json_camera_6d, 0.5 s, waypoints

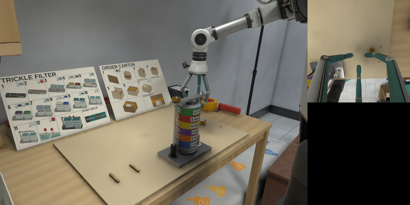R 190 10 1021, -2 95 33, 99 -4 16, 43, tips 0 -28 199, 24 14 199, -24 14 199. Base. Camera 1301, 2 -94 -33
{"arm": {"position": [0.190, 0.010, 1.021], "rotation": [-0.163, -0.325, 0.932, 0.986, -0.035, 0.160], "gripper": 0.043, "thumb": [0.000, -0.028, 0.199], "index": [0.024, 0.014, 0.199], "middle": [-0.024, 0.014, 0.199]}, "base": [0.000, 0.000, 0.000]}

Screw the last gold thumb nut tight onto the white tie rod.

{"arm": {"position": [0.243, 0.069, 1.092], "rotation": [-0.569, -0.280, 0.773, 0.822, -0.170, 0.544], "gripper": 0.043, "thumb": [0.000, -0.029, 0.198], "index": [0.025, 0.014, 0.199], "middle": [-0.024, 0.014, 0.199]}, "base": [0.000, 0.000, 0.000]}
